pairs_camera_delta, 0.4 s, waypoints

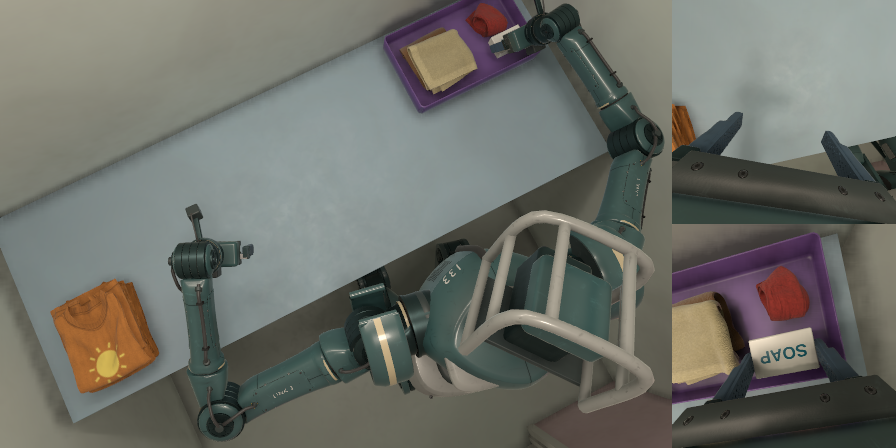R 444 -468 1252, -17 -18 97, 89 -45 7, 80. L -245 56 1053, 0 -3 100, 100 -3 0, 110. Base. Camera 2061, 0 -13 -99

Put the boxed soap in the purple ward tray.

R: position x=+0 y=+3 z=+19 rotation rx=+0.0 ry=+0.1 rz=+0.0 grip=-3 | L: position x=+0 y=+0 z=+0 | base forward=+0 left=+0 turn_left=+0.0
